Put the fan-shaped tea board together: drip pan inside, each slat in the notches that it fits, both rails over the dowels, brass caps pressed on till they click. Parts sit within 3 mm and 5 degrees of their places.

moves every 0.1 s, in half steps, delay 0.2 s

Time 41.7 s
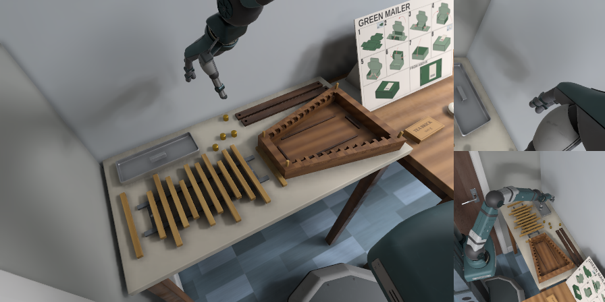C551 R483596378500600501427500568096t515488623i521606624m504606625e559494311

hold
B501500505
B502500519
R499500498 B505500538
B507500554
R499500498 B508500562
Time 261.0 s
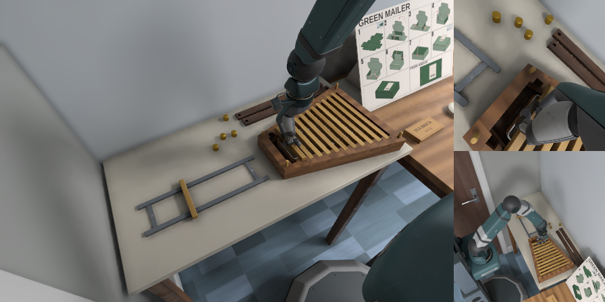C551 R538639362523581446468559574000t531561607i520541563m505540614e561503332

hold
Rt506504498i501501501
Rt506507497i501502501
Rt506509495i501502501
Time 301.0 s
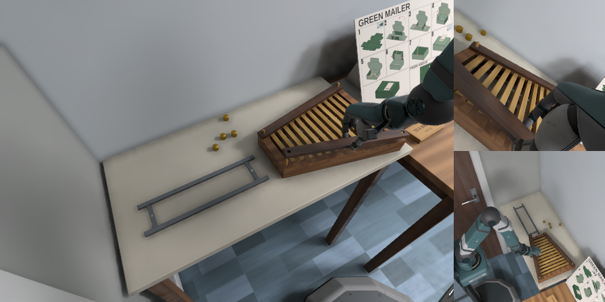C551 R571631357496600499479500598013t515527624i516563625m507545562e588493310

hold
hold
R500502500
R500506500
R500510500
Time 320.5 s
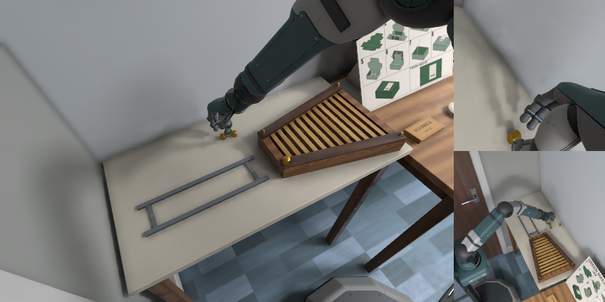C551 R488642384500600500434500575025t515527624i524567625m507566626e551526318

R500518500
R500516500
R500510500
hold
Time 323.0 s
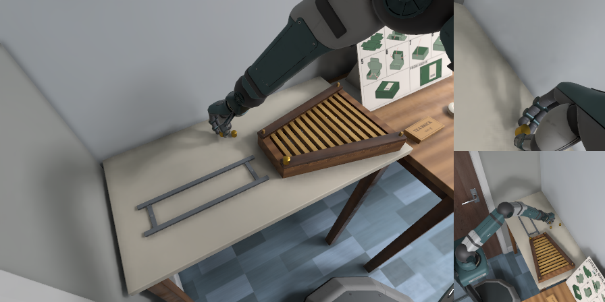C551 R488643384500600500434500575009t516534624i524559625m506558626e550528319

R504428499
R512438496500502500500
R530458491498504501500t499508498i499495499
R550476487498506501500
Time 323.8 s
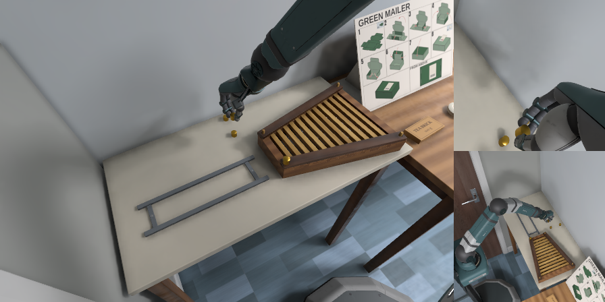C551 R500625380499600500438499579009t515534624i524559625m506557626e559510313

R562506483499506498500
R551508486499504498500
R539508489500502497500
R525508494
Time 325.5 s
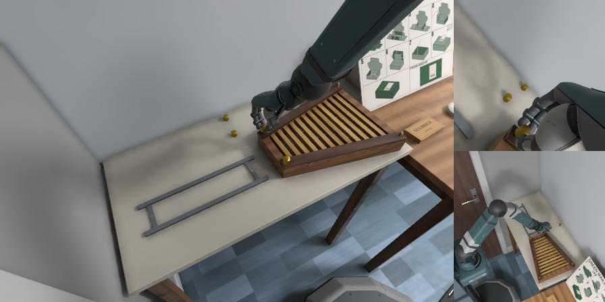C551 R519633375500600500444500583009t514534624i524559625m506557626e565506314

hold
hold
R500500500t501507499i499497499m500497499
Rt500502500i500499500m500499500
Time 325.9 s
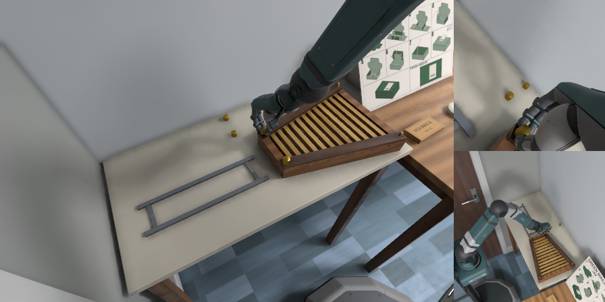C551 R519634375500600500444500583009t515534624i524559626m506557626e565507314

Rt500499500i500501500m500501500
Rt500497500i500503500m500503500
Rt500497500i500504500m500504500
Rm500503500
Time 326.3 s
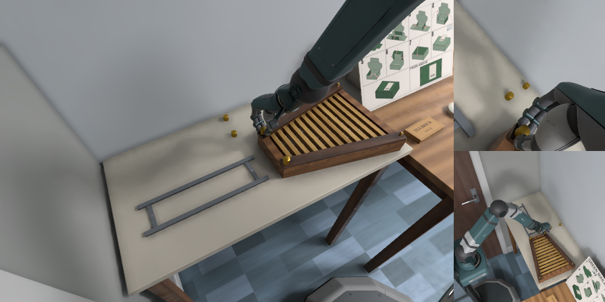C551 R519634375500600500444500583011t515533625i524559626m506558626e565507314

Ri500502500m500504500
hold
hold
hold
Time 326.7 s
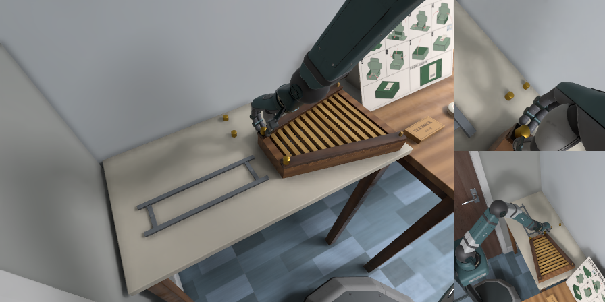C551 R519634375500600500444500583018t515530625i524563626m506562626e565507314

R500498500m500499500
R500486500
R500476500
R496474505
R494480512
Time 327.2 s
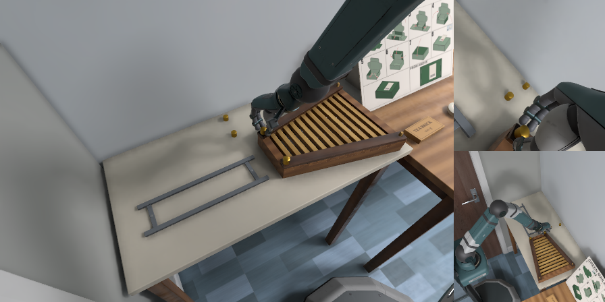C551 R519633375500600500444500583019t515530625i524564626m506563626e565506314

R489490520
R487498524
R491508519
R496516508
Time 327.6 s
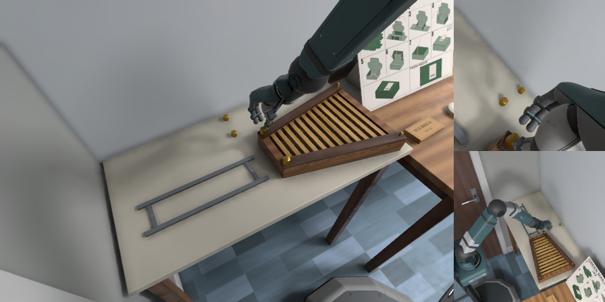C551 R517629377500600500444500583019t515530625i524564626m506563626e566505313

R500522503
R502530499t501501500
R502538499
R502544499t501502500
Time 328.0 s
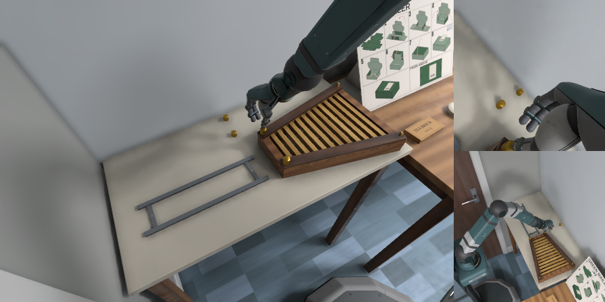C551 R516630379500600500444500583020t515529625i524564626m506563626e565507315

R503546500
Rt502503500
Rm500500499
hold
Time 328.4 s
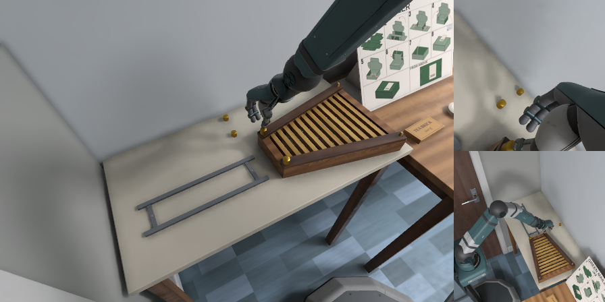C551 R516630379500600499444501583020t514529624i524564626m506563626e564508315

R503542500t502500501i500503500m500504500
R503530500
R503514500t502499501m500503500
R503502500
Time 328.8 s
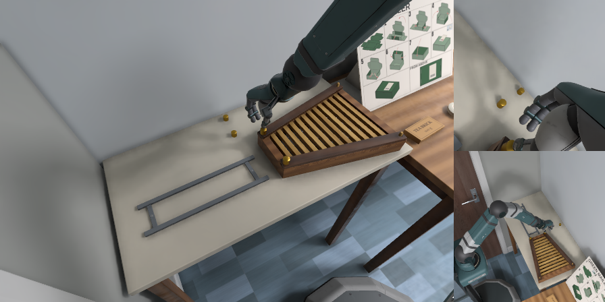C551 R516630379501600499444501583022t514529624i524566626m506566625e564507315

R500490500t503498501
R494480502t502498500
R486474505503498500500t500499500
R466482512503496500500t499499499
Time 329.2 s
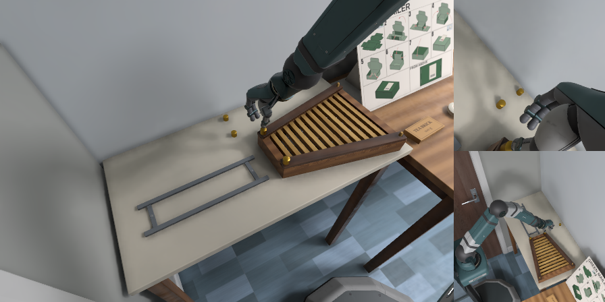C551 R516628380500600500444500583024t517527625i524566626m506567625e565506314

R448492520500494500500
R439502521500492500500t499500500
R442510519500492500500
R453524514
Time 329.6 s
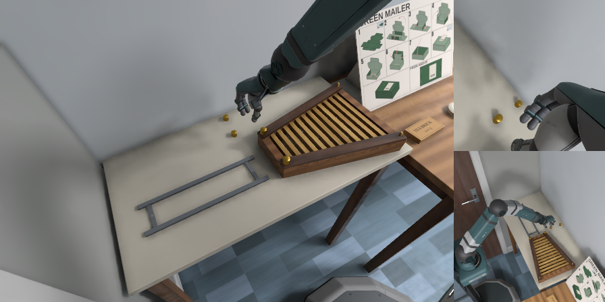C551 R508626382500600500441500581025t516527624i524566626m506567625e563507314

R464534511
R474534509501498502500
R485526506
R492512503
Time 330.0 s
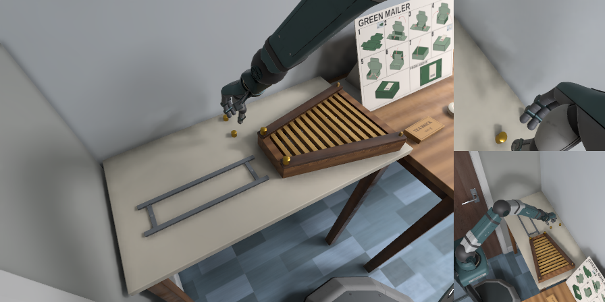C551 R499631385500600500438500579025t515527625i524567626m506567625e558514316

hold
hold
hold
R500514500
R500526500
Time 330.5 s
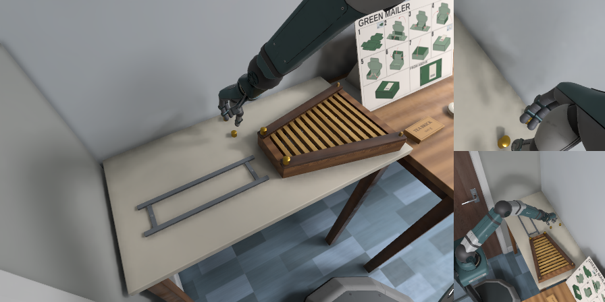C551 R497633386500600500438500578025t515527625i524567626m506567625e556518317

R501538502
R501540502
R501536502
R500528500
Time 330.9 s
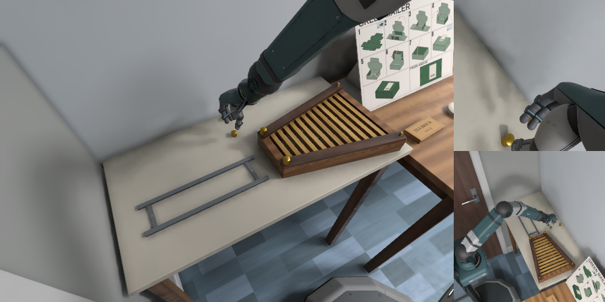C551 R497638386500600500438500578025t515527625i524567626m506567625e555521319

R500524500
R500522500
R500520500
R500516500
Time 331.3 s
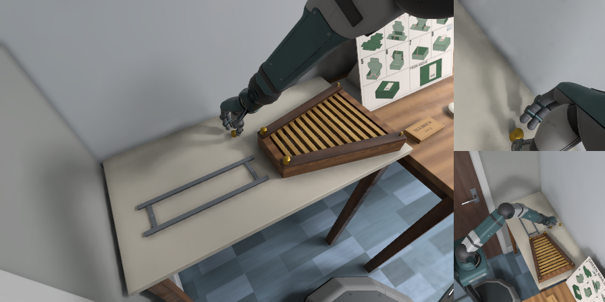C551 R497645386500600500438500578025t515527625i524567626m506567625e554525321

R500508500
hold
hold
Rt500506500i500494500m500495500
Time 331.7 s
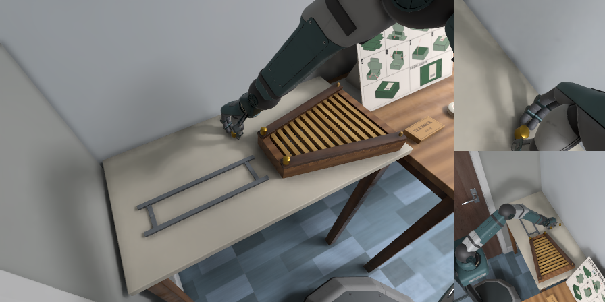C551 R497648386500600500438500578025t515527625i524567626m506567625e553528321

hold
Ri500494500m500495500
Rt500505500i500494500m500495500
Rt500501500m500495500
Ri500499499m500495500
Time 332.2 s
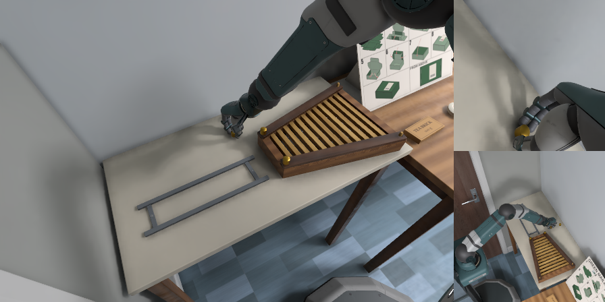C551 R497648386500600500438500578015t516532625i524561626m506562625e553528321

Rt500500499m500495500
Rt500508498i499495499m500499499
Rt501513496i499492498m500498498
Rt501513497
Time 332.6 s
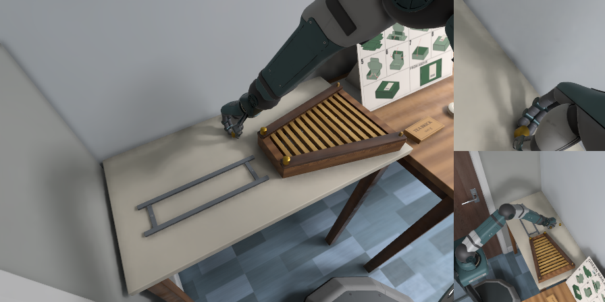C551 R497648386500600500438500578012t515531625i524559626m506557626e553528321

Rm500497498
Rm500496498
Ri498493498
hold
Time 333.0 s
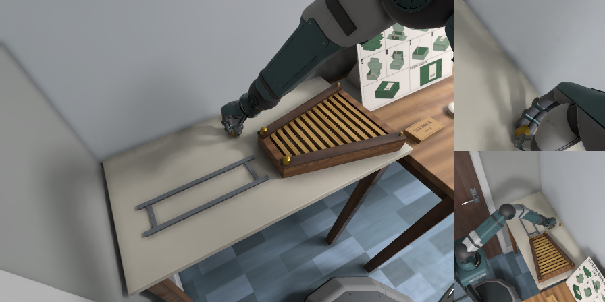C551 R497648386500600500438500578009t515534624i525558626m507558625e553528321

hold
R500492500t502512496
R500480500i498492497
R500466500m499495498
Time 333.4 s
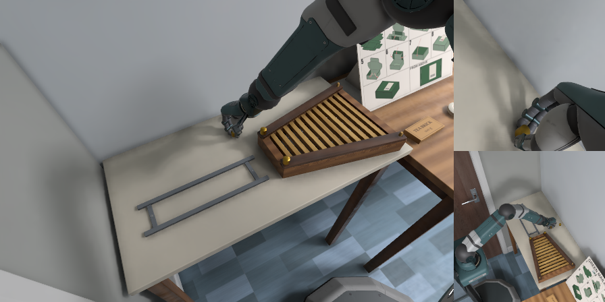C551 R497648386500600500438500578009t515534625i525558626m507558625e553528321

R500456500
R500438500
R501426502t502513496i498492497
R507426503498502501500
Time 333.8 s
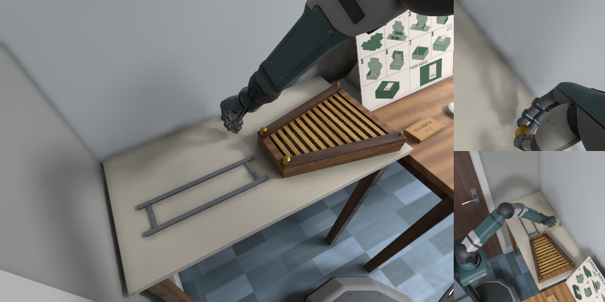C551 R497640386500600500438500578009t515534624i525558626m506558625e555521319

R516438506498504501500i498491497
R535462515499508498500
R555482525500510500500
R578494533500514500500t502514496
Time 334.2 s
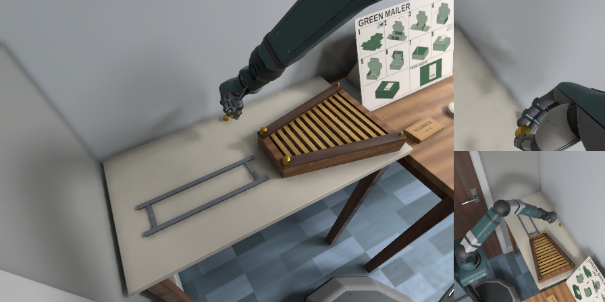C551 R499627387499600500439500579009t515534624i525558626m506558625e558513316

R591498538500518500500
R598500541498520501500
R602502543500520500500
R604500544500520500500
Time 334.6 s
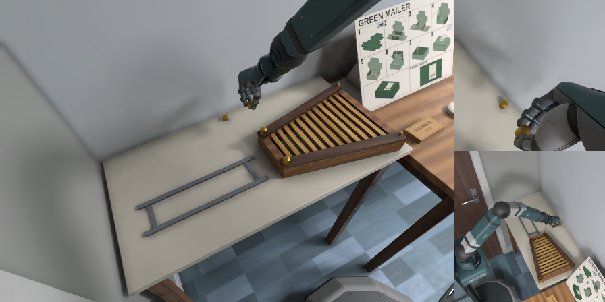C551 R513625393499600500447499585008t515534624i525557626m506558625e565510318

R604498544500520500500
R603500542499520498500
R602500543499520498500
R603500545500520500500
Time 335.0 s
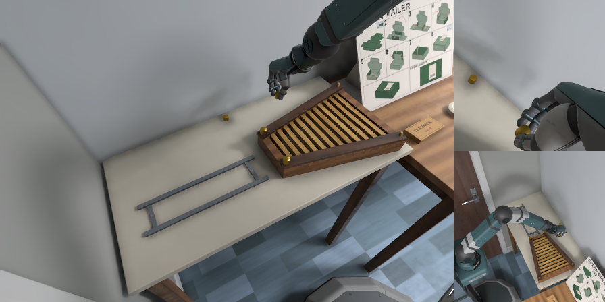C551 R534625402499600500460500592008t515534624i525557626m506558625e574508321

R604500544500520500500
R603500542500520500500
R599500540500518500500
R589500535500516500500
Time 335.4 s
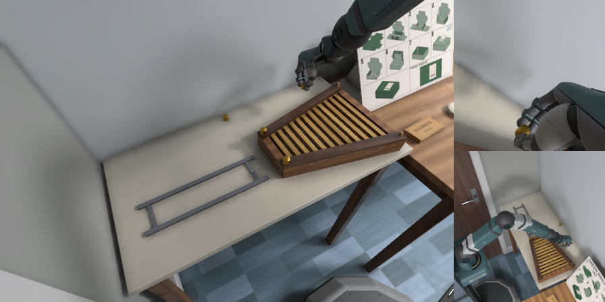C551 R558625412499600499476500597008t515534624i525557626m506558625e586509326

R578500530500514500500i497490496
R566502527502512499500
R555506522502508499500
R542508517500504497500
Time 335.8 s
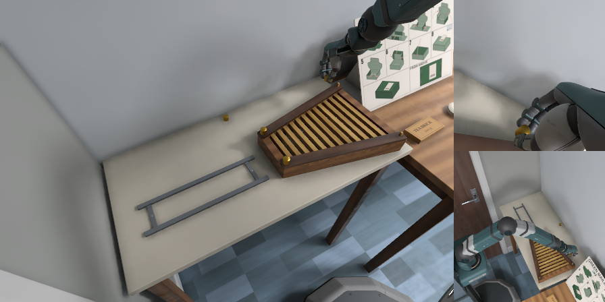C551 R573625418498600499487500599008t515534624i525557626m506558625e591511328

R528508512
R513506505
R506500501502500499500
hold
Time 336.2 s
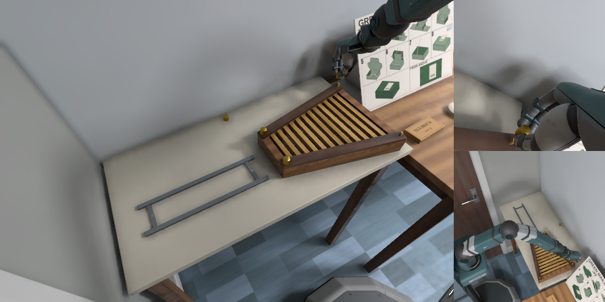C551 R582626422500600500490500600008t515534625i524557626m506558625e595513330

hold
R500512500
R497522500
R497522500
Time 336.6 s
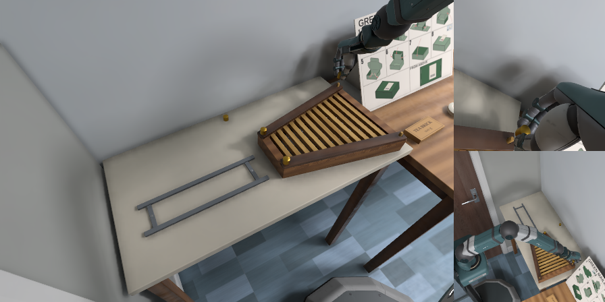C551 R583627422500600500490500600008t515534625i524557626m506558625e595513331

R499518498
R499514498
R499512498
R500514500
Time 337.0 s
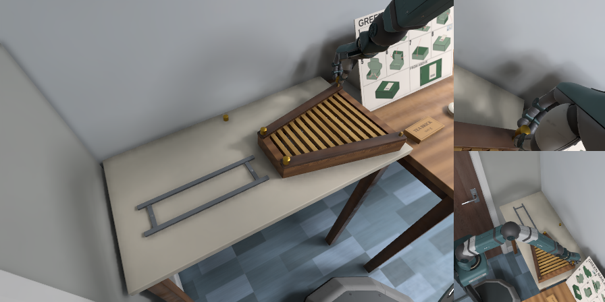C551 R582631422500600500490500600008t515534625i524557626m506558625e595515332

R500514500
hold
R498504501
hold
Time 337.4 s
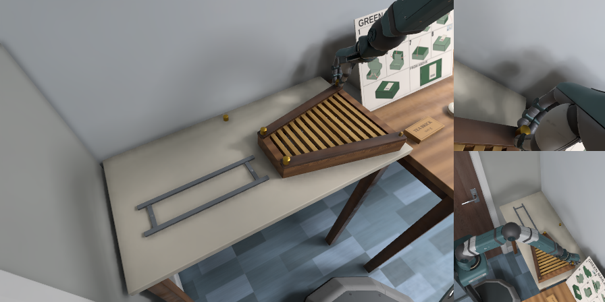C551 R583634422500600500490500600008t515534625i524557625m506557625e595517333

hold
Rt501507498i499495498m500498499
Rt500501500i500500501m500499500
Rt500498500i500502500m500502500
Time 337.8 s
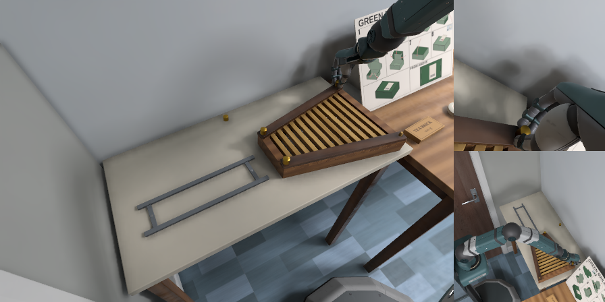C551 R583634422500600500490500600008t515534625i524557625m506557625e595517333

Rt500496500i500504500m500505500
Ri500504499
hold
Ri500503500
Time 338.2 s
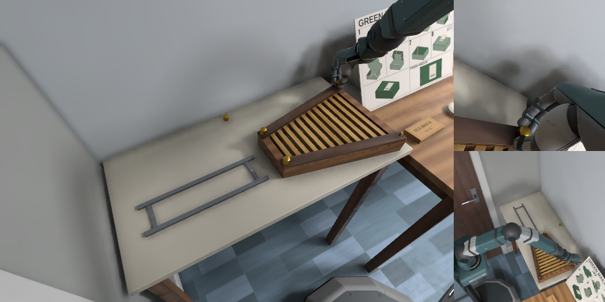C551 R582634422500600500490500600014t515531625i524559626m506559625e595517333

Rt500501499m500501500
R500492500
R500480500t500501500
R500474503
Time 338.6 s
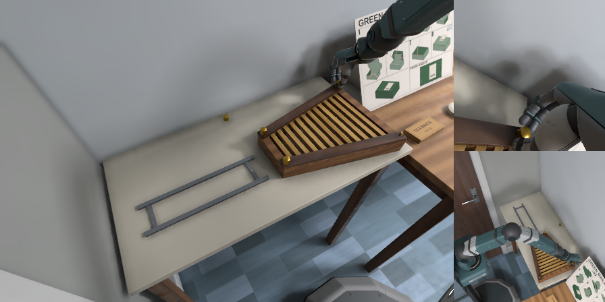C551 R582633422500600500490500600018t515530624i524563625m506563625e595517333

R501478512
R501488522m500501501
R500498527
R501506522
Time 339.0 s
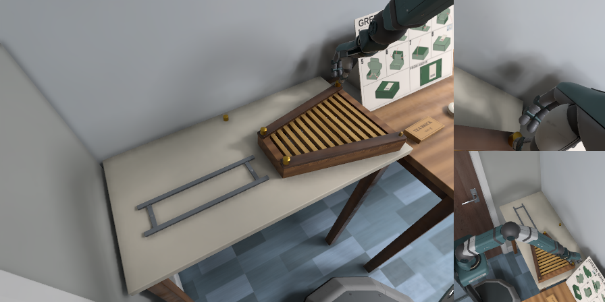C551 R582629424500600500490500600018t515530625i524563625m506563625e595515332

R501514512
R501520504
R500532500
R500540500
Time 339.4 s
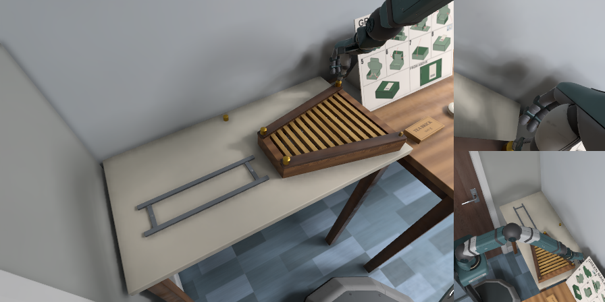C551 R582630427500600500490500600020t515529625i524563625m506564626e595519334

R502548499t501503500
R502552499t501504500
R502554499
R502554499500500500500
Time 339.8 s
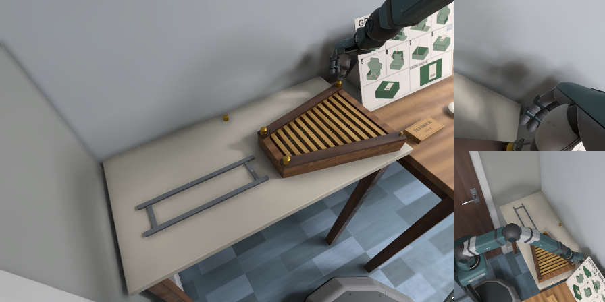C551 R582630428500600500490500600021t514528624i524563625m506564626e595520334

Rt502505500
hold
R503544498t502492500i500512500m500512500
R503528498t503477500i500522501m500524500
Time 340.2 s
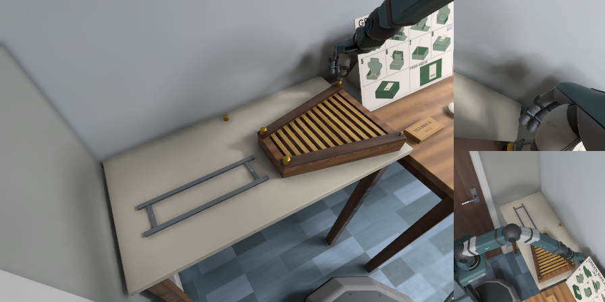C551 R582630428500600499491501600021t514528624i524563625m506564626e595520335

R502514499t503459499i500534500m500530500
R502498496t504451496i500531499m500529500
R500488490t504453492m500521499
R496470498t499488496
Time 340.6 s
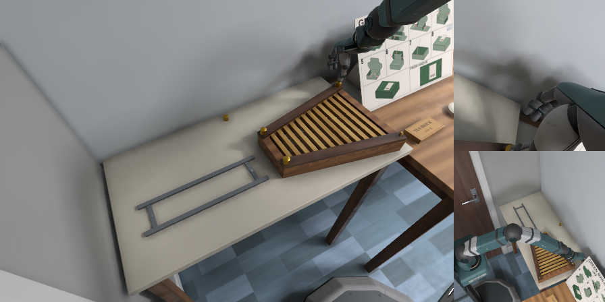C551 R582631428500600498491502600071t516505626i524592627m506591626e595520334

R480476492502496499500t497504501i500503499m500504499
R458486486502492499500t497509504
R434494473500488500500
R417498466500484500500
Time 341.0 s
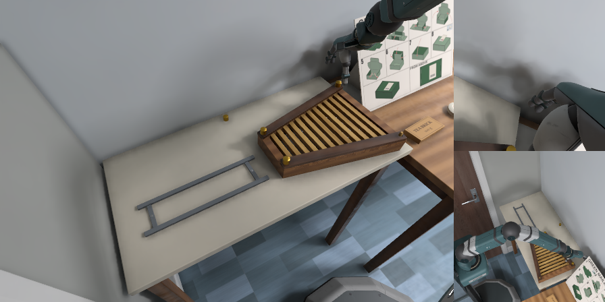C551 R579626426500600500488500599096t516483621i524605624m506606625e595516332

R402500462500482500500
R395500459500480500500
R392500459500480500500
R392500459500480500500
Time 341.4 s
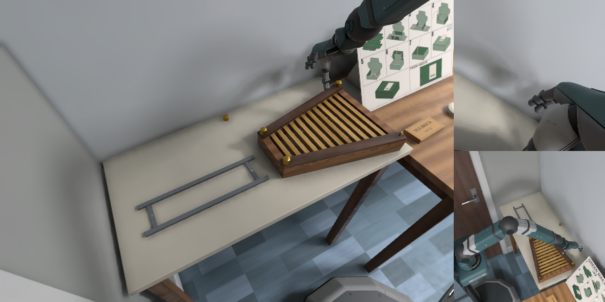C551 R562626419500600500477500597096t515487623i524606624m506606625e588513329

R391500457500480500500
R393500456500480500500
R393502456500480500500
R392502459500480500500
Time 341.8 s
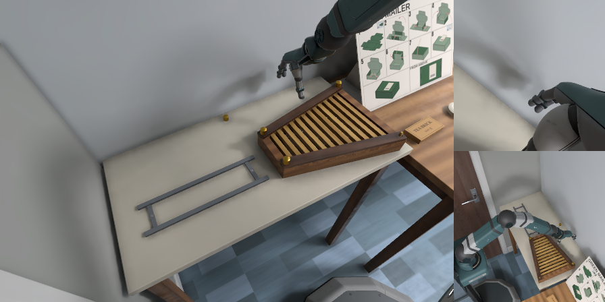C551 R540626410501600501463500593096t515488623i524606624m506606625e578512326

R395500459500482500500
R398500460500482500500
R409500462500484500500
R422502470500486500500
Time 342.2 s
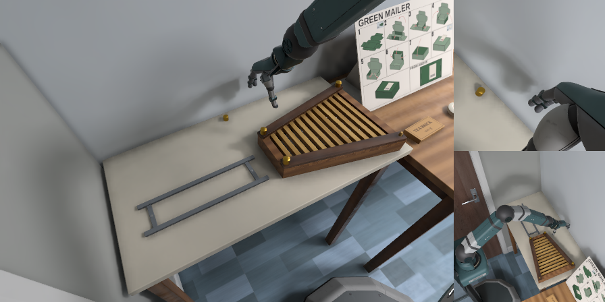C551 R518626402501600501450500587096t515488623i524606624m506606625e568513322

R438514475500490500500
R454532481498494501500
R468546486498496501500
R476554490
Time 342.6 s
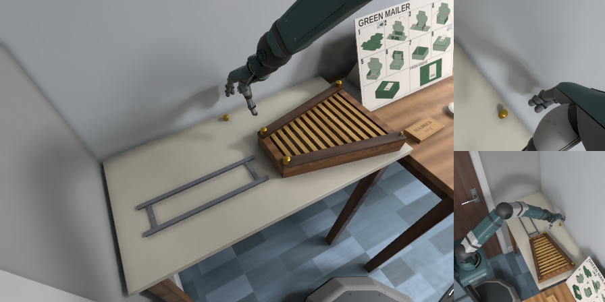C551 R503628396501600501442500581096t515488623i524606624m506606625e561516320

R483552493
R489538495500500503500
R493522497
R496508498
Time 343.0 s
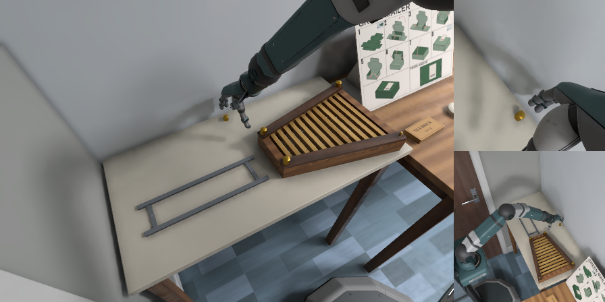C551 R499638394500600500441501581096t515488623i524606624m506606625e557524322

hold
hold
hold
R499508506
R496516512
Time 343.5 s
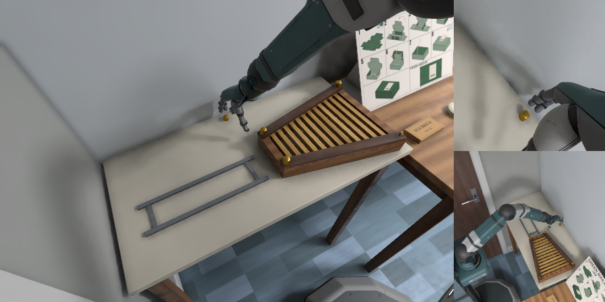C551 R498640394500600500441500581096t515488623i524606624m506606625e556526322

R496520512500500500500
R497518510
R498518504
R500516503
